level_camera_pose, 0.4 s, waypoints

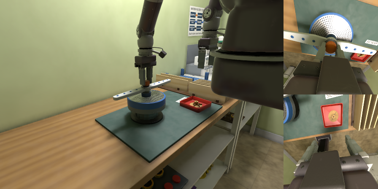R 314 142 761, 0 100 1, 74 -1 67, 94. L 14 207 712, -1 100 0, 72 1 70, 34. Base. Camera 1266, -1 36 93, 100 3 0
R578535440500600501574499567094 L503552428499600500572501570034 B500500500

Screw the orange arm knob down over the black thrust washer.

L503552428499600499599501510026
